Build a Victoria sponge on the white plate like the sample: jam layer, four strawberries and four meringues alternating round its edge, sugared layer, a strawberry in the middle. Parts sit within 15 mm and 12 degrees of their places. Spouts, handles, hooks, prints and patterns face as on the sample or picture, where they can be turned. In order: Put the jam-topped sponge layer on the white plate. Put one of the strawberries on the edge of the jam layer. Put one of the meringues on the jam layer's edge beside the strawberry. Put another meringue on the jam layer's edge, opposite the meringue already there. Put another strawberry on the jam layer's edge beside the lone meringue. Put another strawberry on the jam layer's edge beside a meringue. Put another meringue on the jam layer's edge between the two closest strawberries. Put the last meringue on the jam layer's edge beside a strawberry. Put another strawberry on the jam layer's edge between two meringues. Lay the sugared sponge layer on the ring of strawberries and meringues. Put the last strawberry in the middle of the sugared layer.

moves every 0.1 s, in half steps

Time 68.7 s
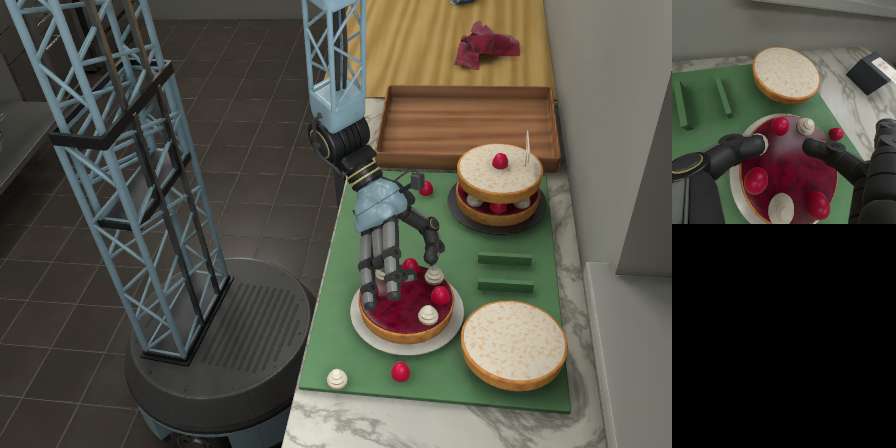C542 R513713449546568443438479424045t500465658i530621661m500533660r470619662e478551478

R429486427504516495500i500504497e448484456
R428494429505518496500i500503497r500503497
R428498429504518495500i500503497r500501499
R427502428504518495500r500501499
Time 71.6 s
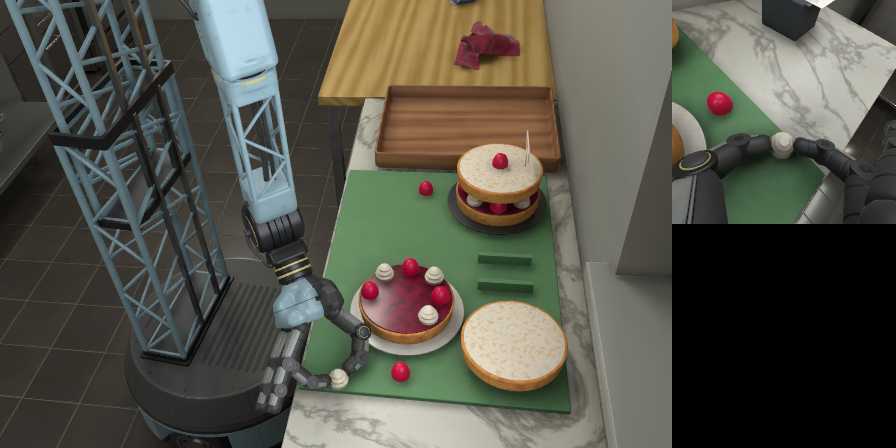C542 R475734411532569435416489446026t500472659i530625657m500521661r470625657e449571457

Rt500502498i500493506m500495497r500493506
Rm500496498
Rt500504499i500492506m500495499r500492506
R500496500i500492506r500492506
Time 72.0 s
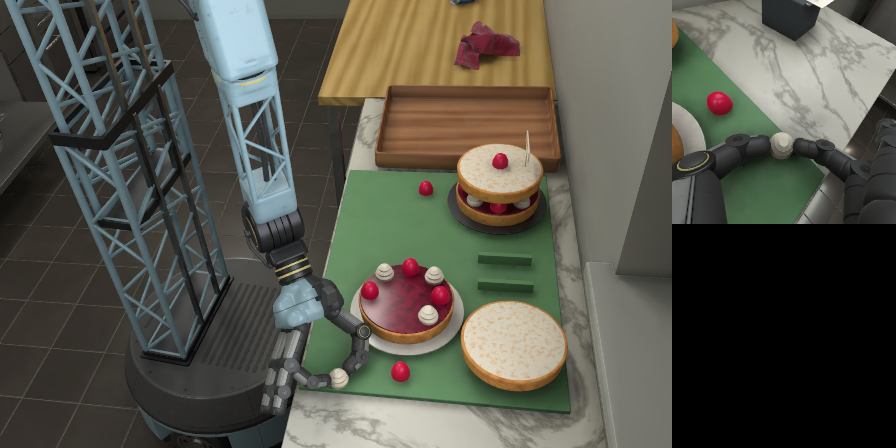C542 R475734411532569435416489446026t500472658i530618663m500521660r470618663e449571457

R502484501i500492506r500492506
R502468504i500492505m500495498r500492505
R511446516i500492505r500492505
R521432528498498499500i500493504
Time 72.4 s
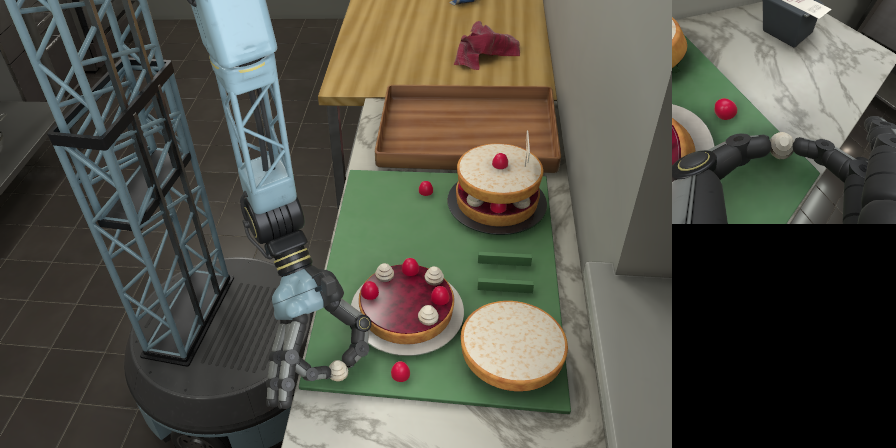C542 R476727412532569435416489447025t500472658i530608669m500521660r470608670e450564457

R539440554i500492504r500494504
R552460574
R559482584e564486541
R561498583
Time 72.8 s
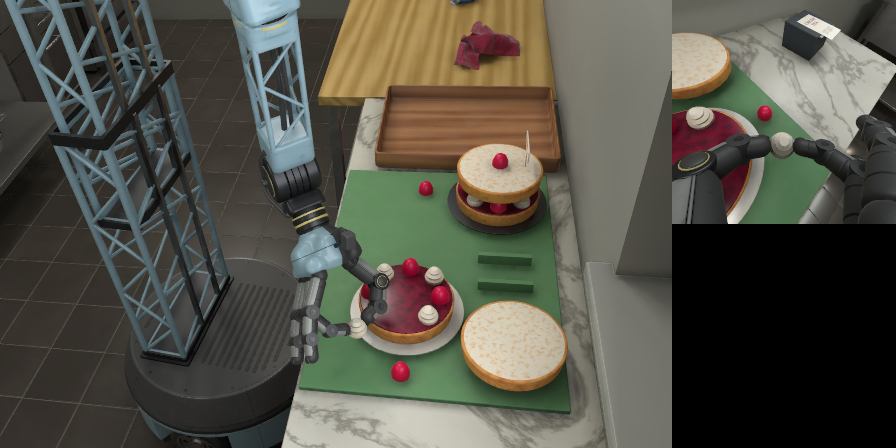C542 R486718426533569435417489446025t500472658i530601673m500521660r470602673e459555463

R550512570m500494497r500500499
R533518550
R516518525
R507512508r500498501
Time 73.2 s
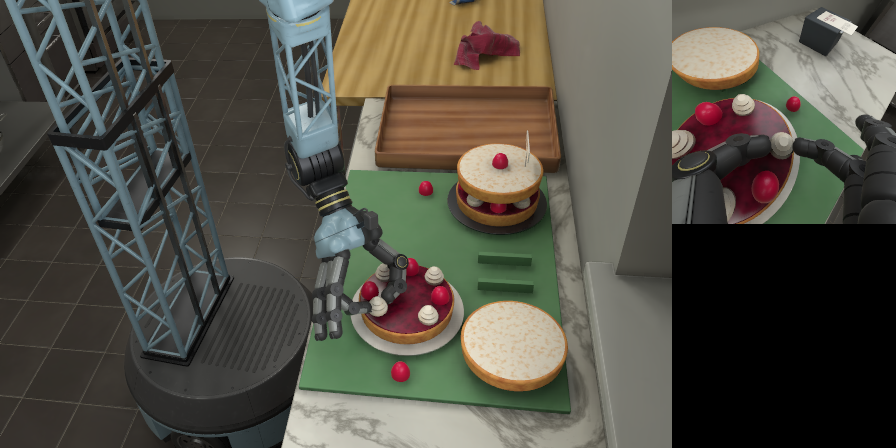C542 R494720437533569435417489446025t500472658i530600673m500521660r470602673e467559468

R502506501500498500500
hold
hold
R498504499t500503499m500496499
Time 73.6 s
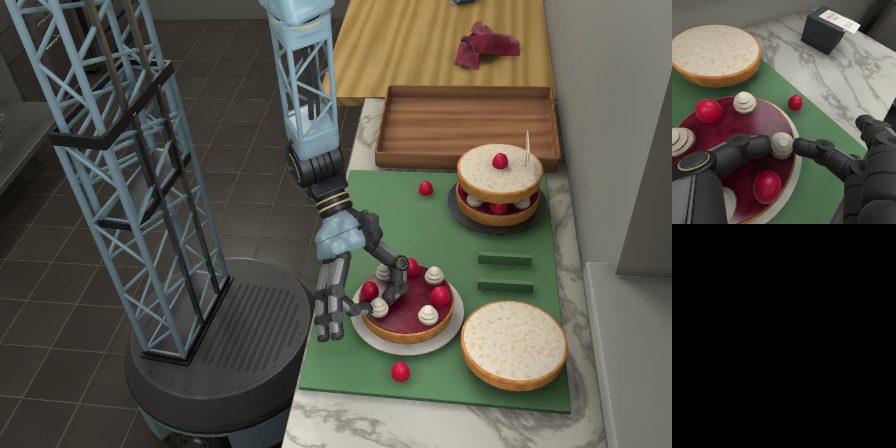C542 R494722437533568435417489445025t500472658i530600673m500521660r470600674e467560468

R497508498t500501500m500499500
R497508498t500499500m500501500
R498504499
Rt500498500m500501500
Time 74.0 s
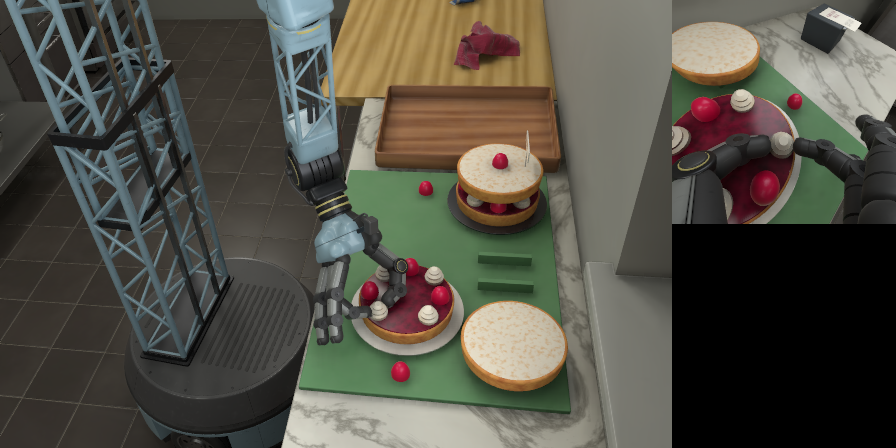C542 R494723437533568435417489445026t500472658i530600673m500521660r470600674e467561468

Rt500498500m500502500
R500488497t500496500m500504500
R502476494502502501500t500494500i500512493m500508500r500512493
R510464477506506502500t500492501i500515491m500510500r500518489
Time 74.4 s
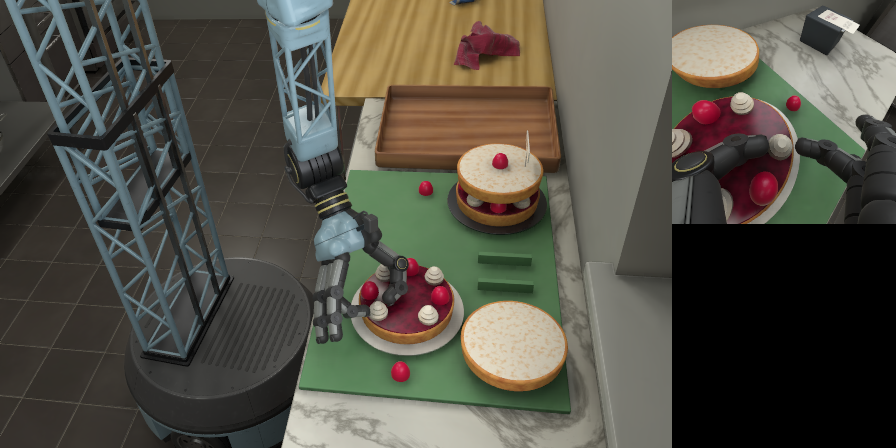C542 R494721436533569435417489446033t500469658i530602672m500525660r470602673e467559468

R517462460512512504500t500495500i500515490r500518488
R520472447518516506500t500498500i500512492r500514490
R520484443522520507500i500509493r500509493
R520496443524522508500i500507494
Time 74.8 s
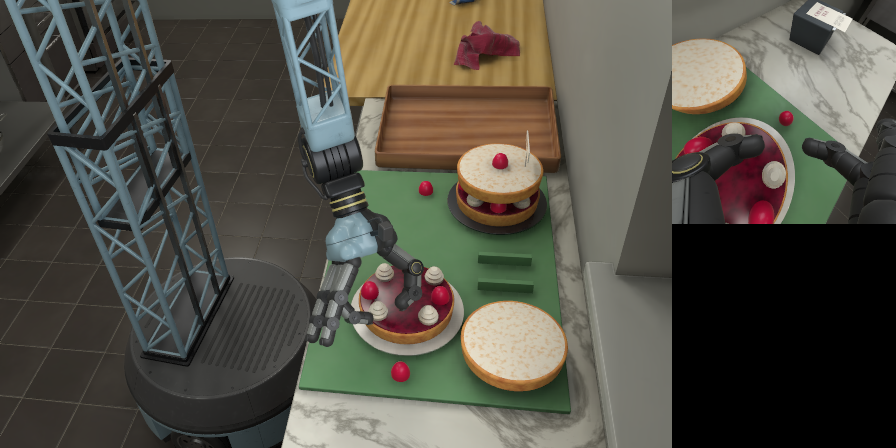C542 R497715426523577441411492454045t500464658i530620661m500533661r470622659e465548468

R521504446524524508500t500501500i500504496r500502498
R522518451525524506500
R519530454525522506500i500502499r500501499
R514544468520516507500r500503497
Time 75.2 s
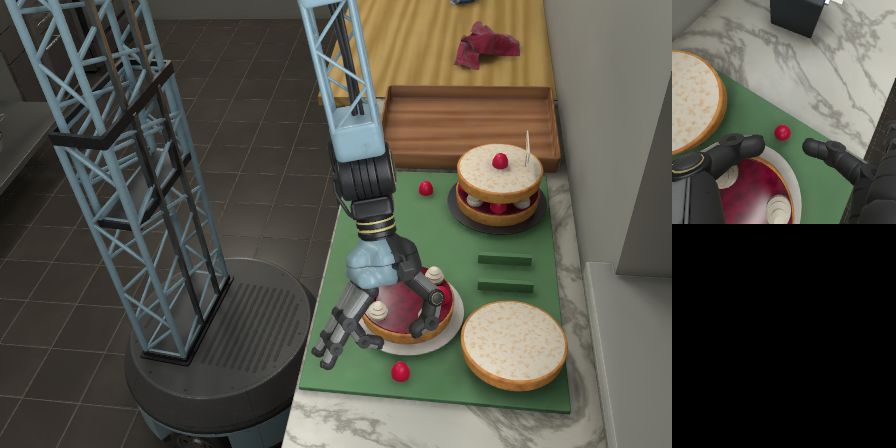C542 R501719415511588453405495469045t500465658i530625657m500533661r470622659e472548474

R510546483514512505500
R505534494
R500516497
hold
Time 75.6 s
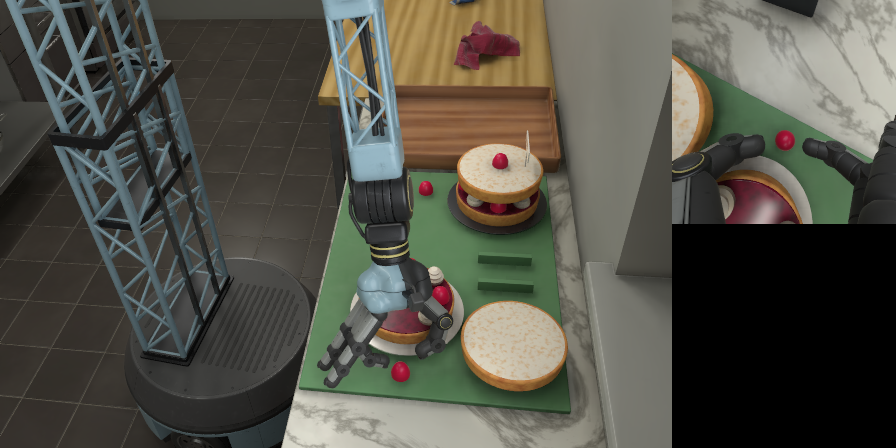C542 R503726413506591458404495474045t500465658i530625657m500533661r470622659e480556480

hold
hold
hold
hold
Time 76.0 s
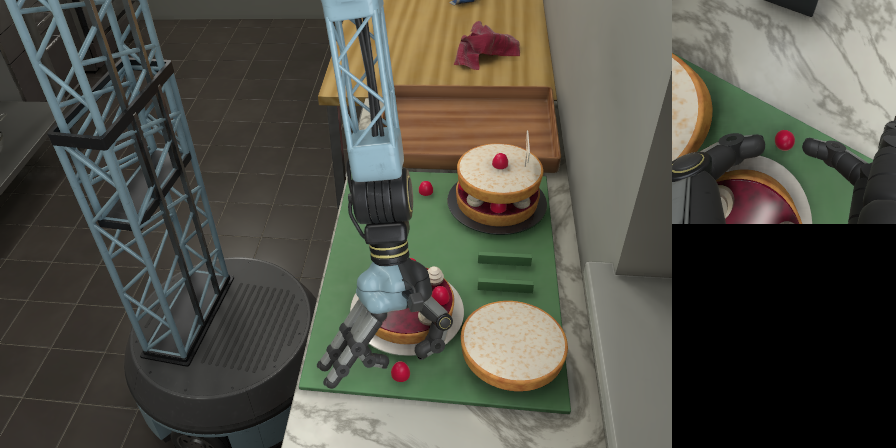C542 R502726413506591458404494473045t500465658i530625657m500533661r470622659e480556480

R497514498t500505500m500496500r500502498
R494526498t500507500m500494500
R496532499
R498528499t500505500m500494500
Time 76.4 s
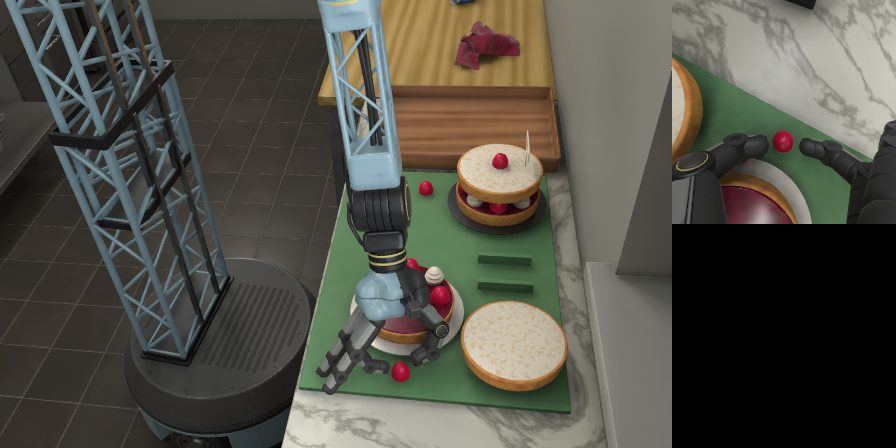C542 R502731413506591458404494473035t500470658i530625657m500528661r470621660e480560479

R500520500m500494500
R499512502t500503500m500494500
R499506502m500494500
Rt500503499m500494499
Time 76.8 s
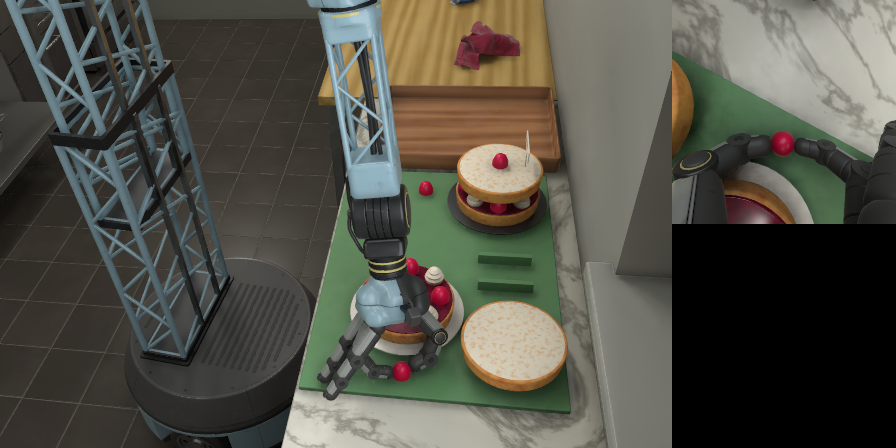C542 R501734413506591458404494473026t500473658i530625657m500522661r470621660e479563478

Rt500500499m500498499
Rt500501498i500496504m500496497r500499500
Ri500492507r500495504
Rt500504499i500491507m500495498r500494505
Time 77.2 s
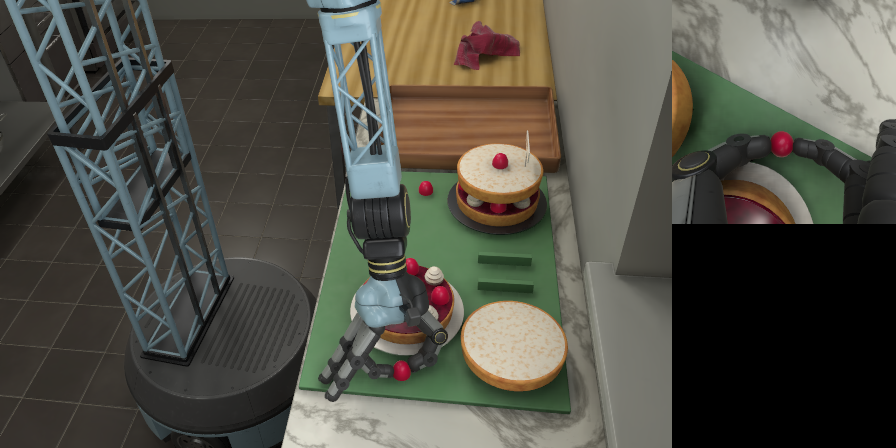C542 R501734413506591458404494474024t500473658i530622660m500520659r470619662e479563478

Ri500492507r500494505
R503502500500500497500i500494505r500494504
Ri500492505m500495499r500494504
Ri500495503
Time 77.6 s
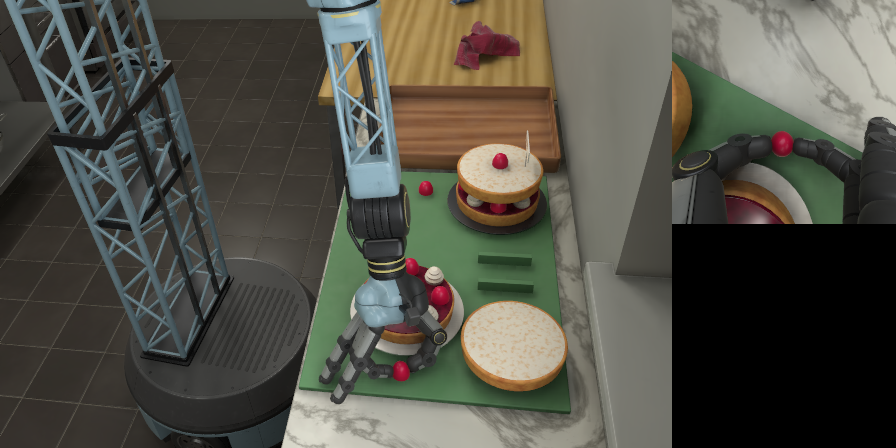C542 R501734413506590458404494474023t500474658i530613667m500520660r470618663e480563478

R503500500i500498501r500492506
R503488500
R502474501
R499460504501490498500m500495498r500493505
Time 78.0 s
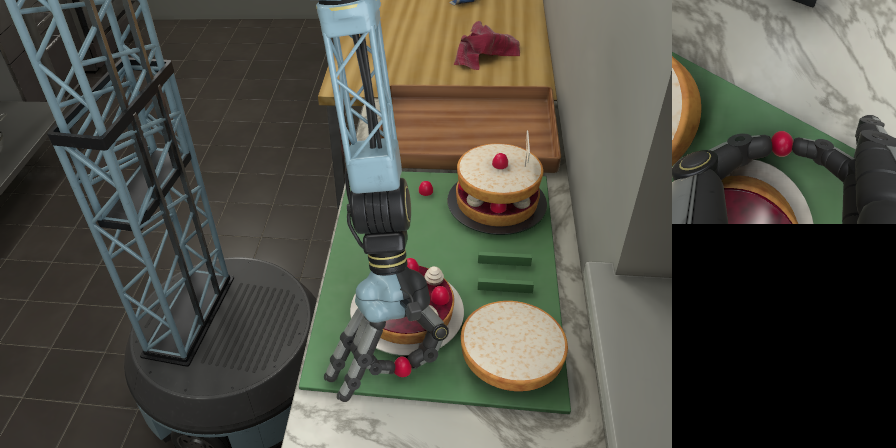C542 R502730413507590458404495473022t500474658i530605672m500520660r470611668e479560478

R498452509501480498500
R500452510501472498500
R502460514501468498500
R504470521501466498500
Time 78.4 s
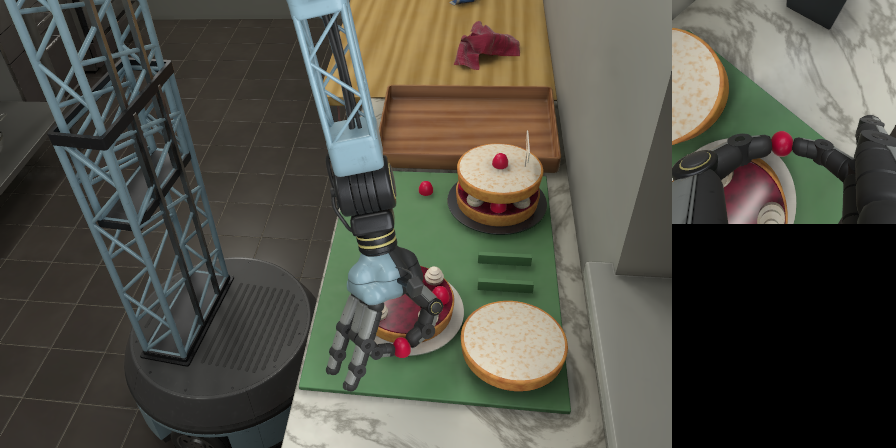C542 R502721416516590460412495453022t500474658i530605672m500520660r470608670e468550470

R505476526501464498500
R504484528501464498500
R503492532501466498500
R504500538501466498500
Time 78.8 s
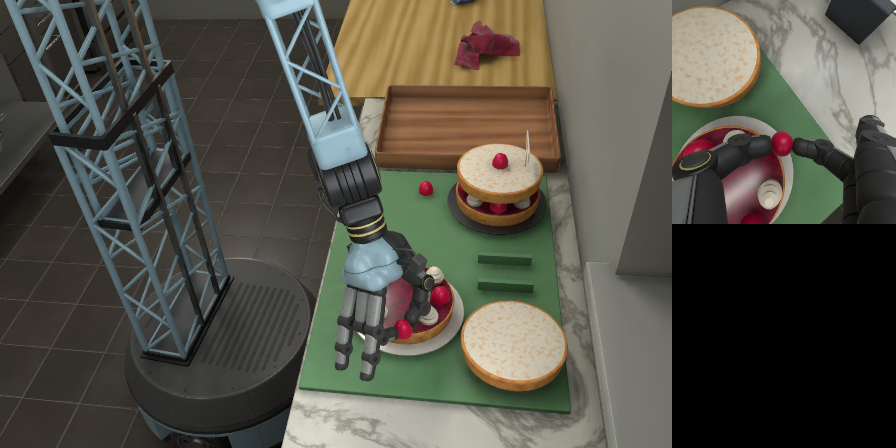C542 R503718423525590466427495432022t500474658i530605672m500519660r470608670e457545463

R506502539501466498500
R505512536501472498500
R505520534501480498500
R503518522503488500500
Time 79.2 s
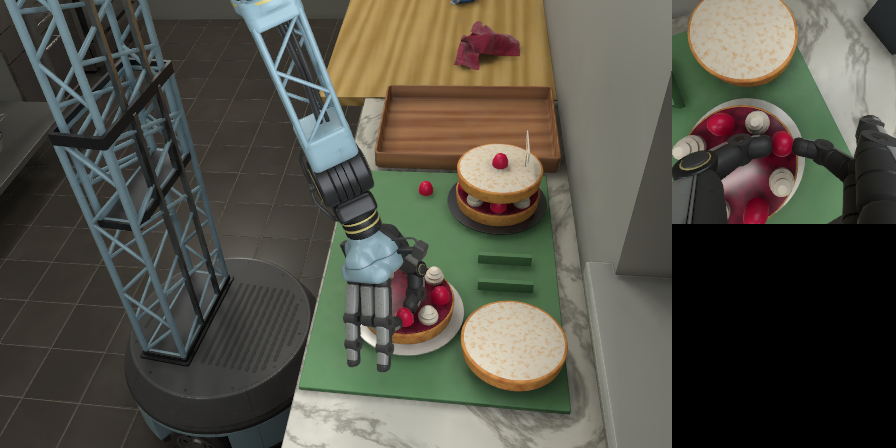C542 R504721430532591472441495420022t500474658i530605672m500519660r470608670e450548459

R500512507
R500504500500500500500
hold
R500500500
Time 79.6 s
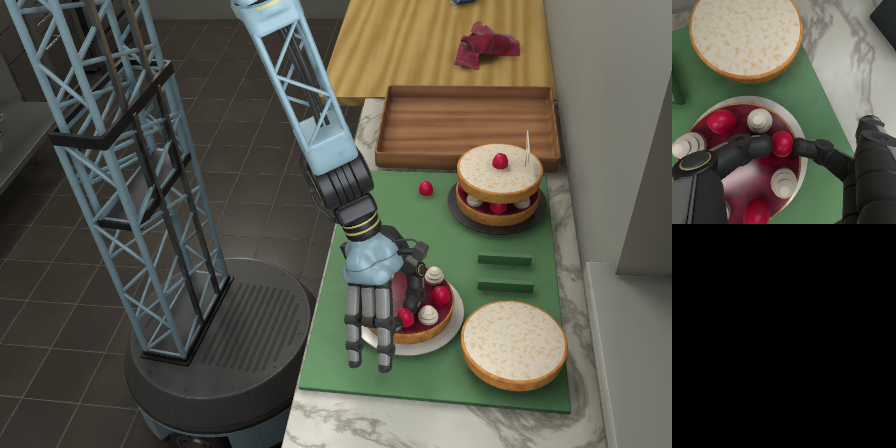C542 R504722430532591472441495419022t500474658i530605672m500519660r470608670e450549459

hold
Ri500505497m500496499
R498504499t500501500i500502499m500499500
R497508498t500499500i500499500m500501500
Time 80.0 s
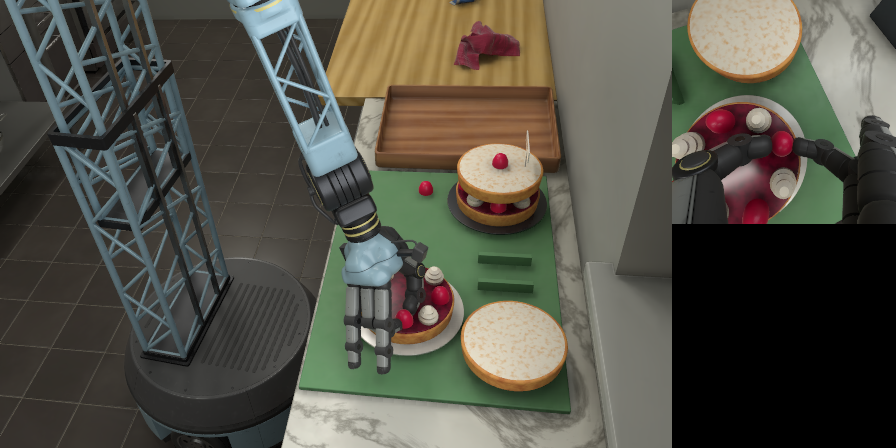C542 R504722430532591472441496419023t500474658i530607671m500520661r470608670e450549458

Ri500498501
R498504499t500499500
Rt500498500i500497502m500501500
R502498501t500496500i500498501m500504500r500501499
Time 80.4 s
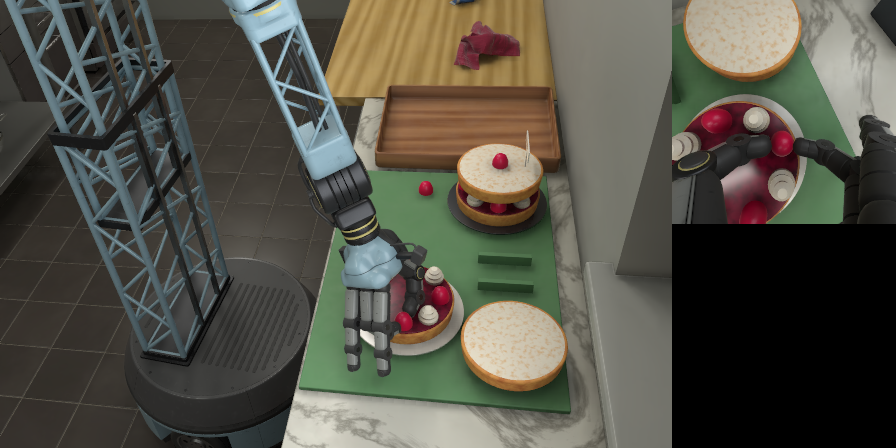C542 R504723430532591472441496419026t500472658i530604673m500521661r470608670e449551458

R503486500t500492501i500507495m500509499r500506496
R508472499t500491500i500514490m500511499r500511492
R528460493t500490504i500518487m500512502r500511492
R551454488500502497500t500490509i500514490m500511507
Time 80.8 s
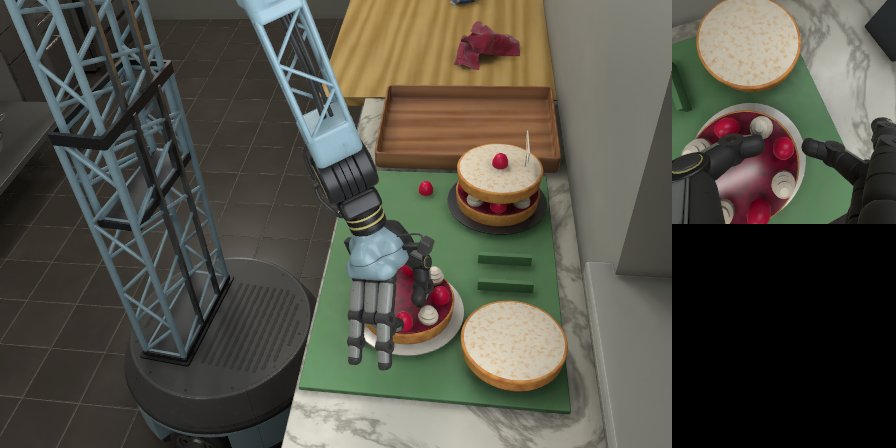C542 R506718429532591472441496419044t500464659i530615665m500532660r470616664e451546460

R576464482498504496500t500489514i500509493m500510512r500505496
R592476477498506496500t500488514i500504496m500511515r500505495
R601488475498508496500t500489510i500502498m500510511r500505495
R601496475496508495500t500489505m500511506
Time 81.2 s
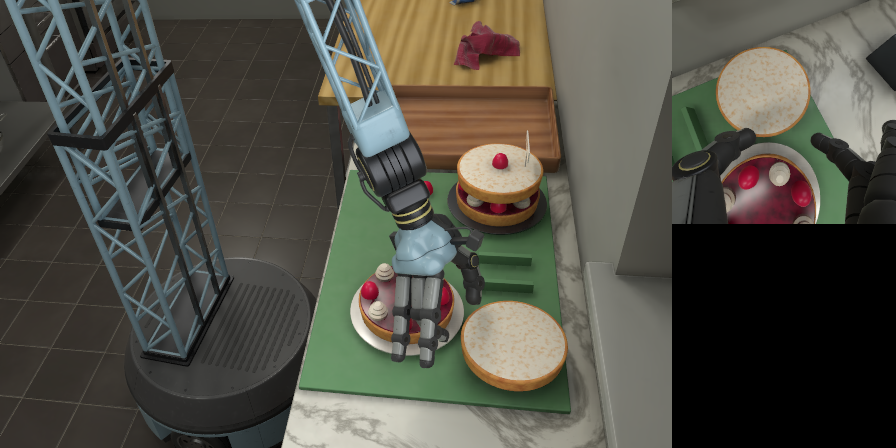C542 R527712424534589469437497422077t500448676i530624658m500548677r470620661e462544467

R600502477496506495500t500489501m500510502
R594504478498506496500t500489499m500511500
R580510480497504498500t500489499m500511500
R564514485497502498500t500489499m500512500
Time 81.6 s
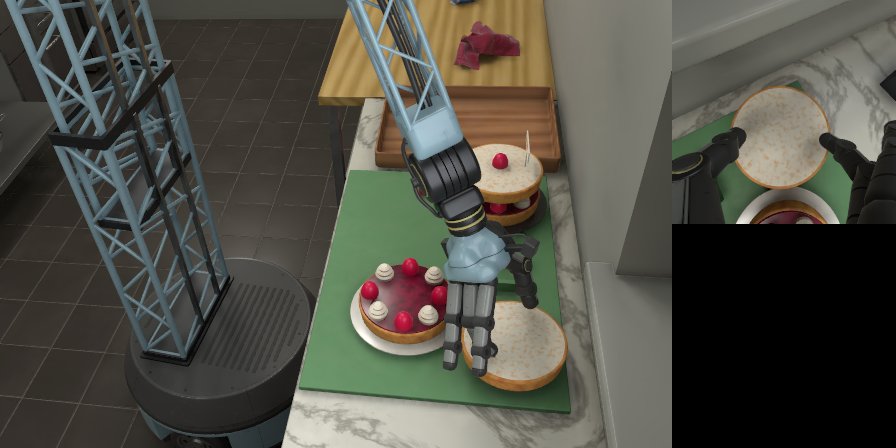C542 R546714419535588467435498424103t500435676i530624657m500561678r470620661e477552477

R533516492t500488500m500512500
R508510496t500488500m500512500
Rt500488500m500512500
Rt500488500m500511500
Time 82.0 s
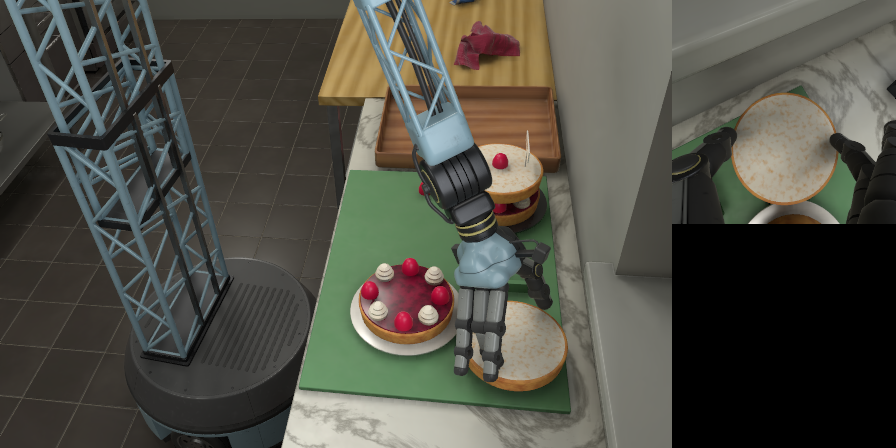C542 R549716419535588467434498425127t500424676i530624657m500574678r470620661e480556479

R500500500t500487500m500511500
Rt500488500m500511500
Rt500494501m500510500
hold
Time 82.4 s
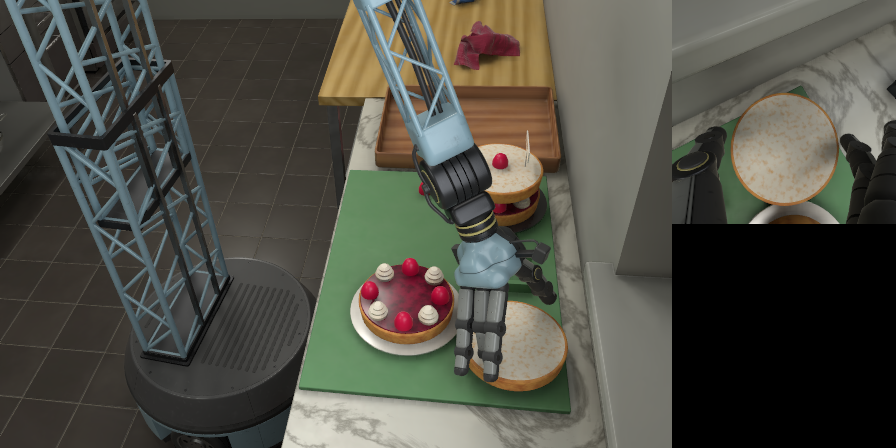C542 R549716419535587466434498425153t500409677i530624657m500590678r470620661e480556479

Rt500498500m500502500
Rt500495497i500502498m500507497r500503498
Rt500491495
Rt500491495m500507497
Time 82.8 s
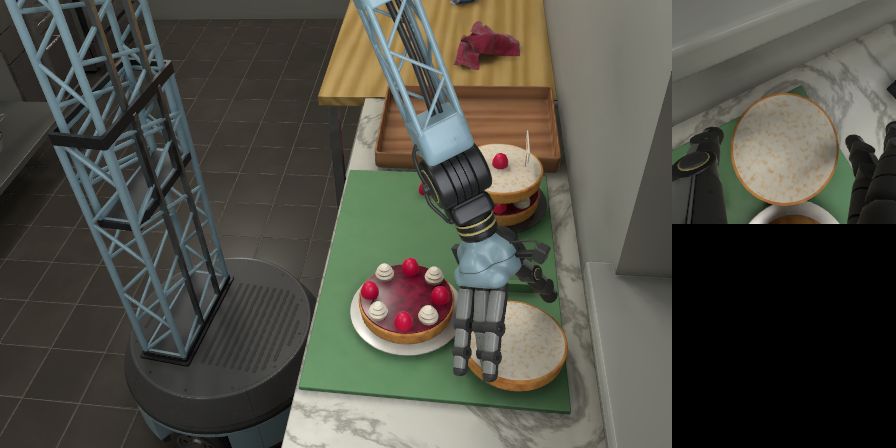C542 R549716419535587466434498425153t500404674i530626656m500596676r470621660e480556479

Rm500507497r500502498
Rm500507497r500502498
Rt500497499m500505497r500503497
Rt500498499r500504497
Rt500498498m500502498
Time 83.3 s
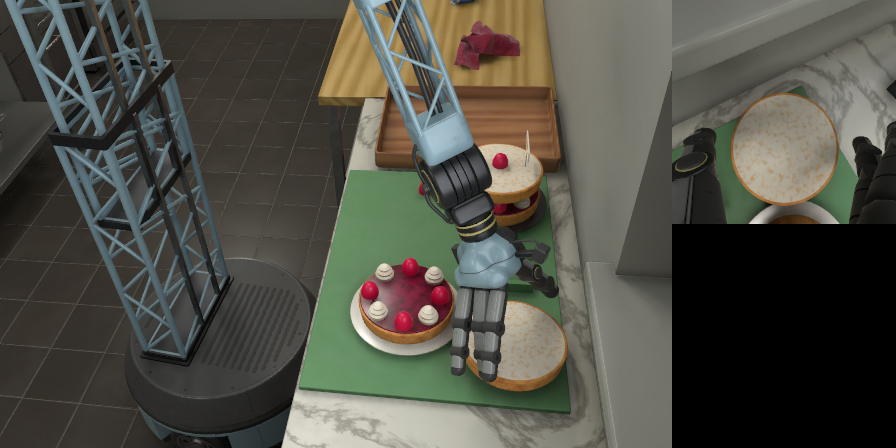C542 R549716419535587466434498425153t500398671i530626655m500603672r470626656e480556479

Rt500496497m500503498
Rt500498499r500502498
Rt500500501r500502498
Rt500501501
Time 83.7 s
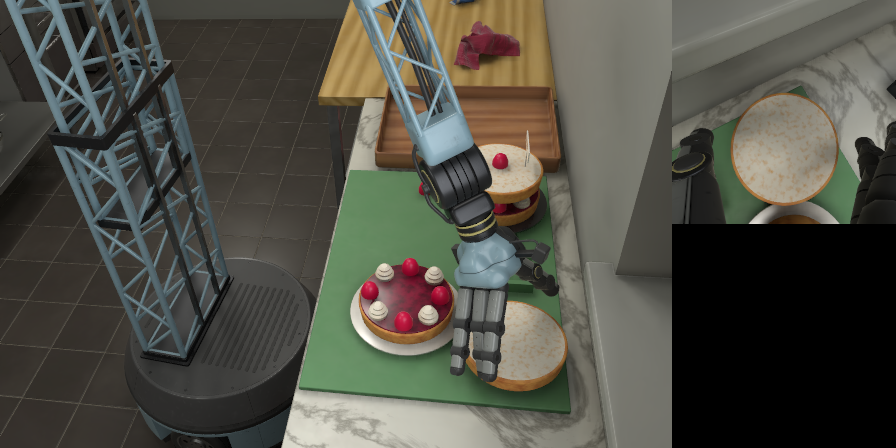C542 R549716419535587466434498425153t500396670i530626655m500606671r470626656e480556479

Rt500499499r500502498
R500502500t500497498
R497514500t500498498
R494528498t500499500r500502498
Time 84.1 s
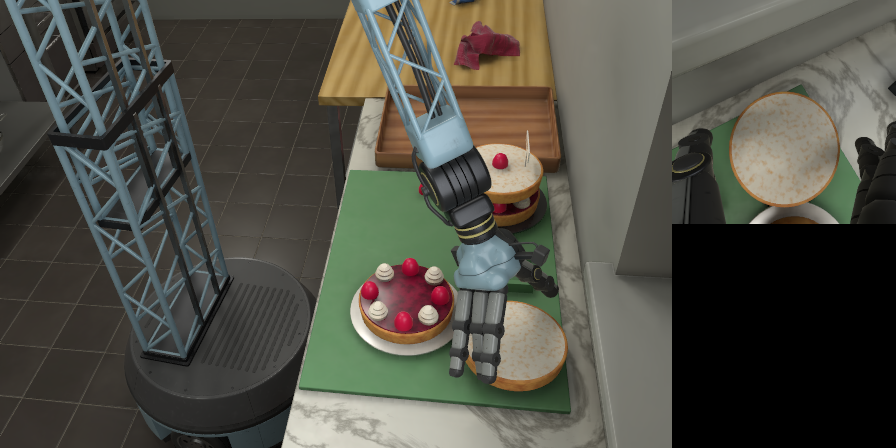C542 R549718418535587466434498425153t500395669i530626655m500606671r470627655e479557479

R496540499r500502498
R497542500
R502528501t500499499
R499514502
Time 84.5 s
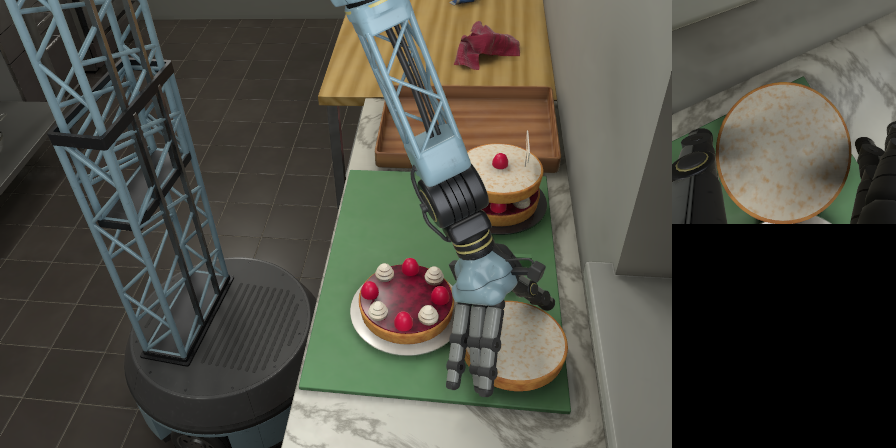C542 R548725418535588467434498425153t500394669i530626655m500606671r470629653e479564478

hold
R500500500t500501500
hold
hold
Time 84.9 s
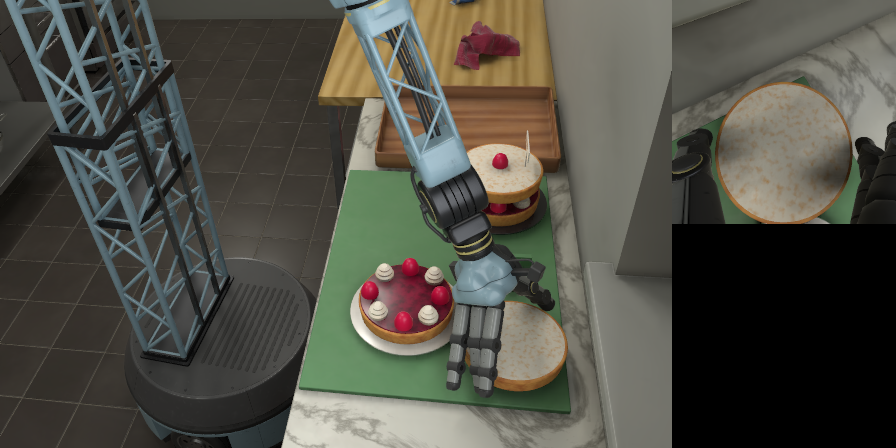C542 R548725418535587466434498425153t500395669i530626655m500606671r470629653e479565478

Rt500515507i500498502m500483507r500496504
Rt500518507m500480507
Rm500483506
Rt500507503m500491504
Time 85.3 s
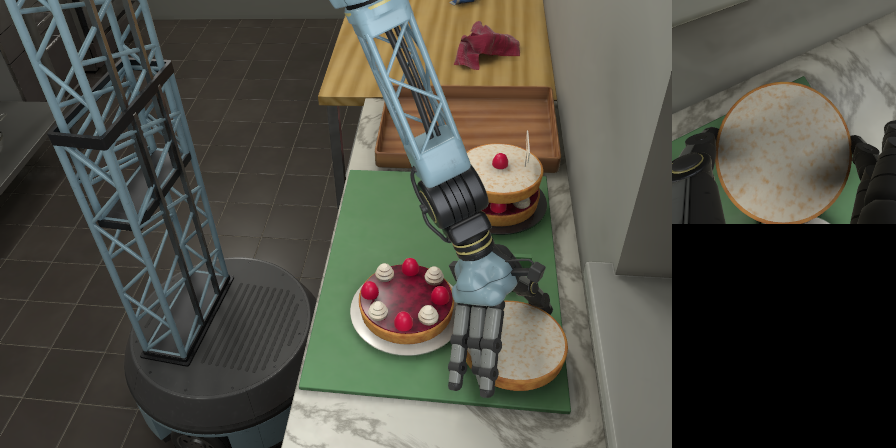C542 R548725418535587467434498425153t500406673i530625657m500595674r470626656e479565478

Rt500508504i500497503m500485507r500497502
Rt500511505i500493506m500478508r500493506
Rt500513506i500493506m500476508r500492506
Ri500492506r500492506
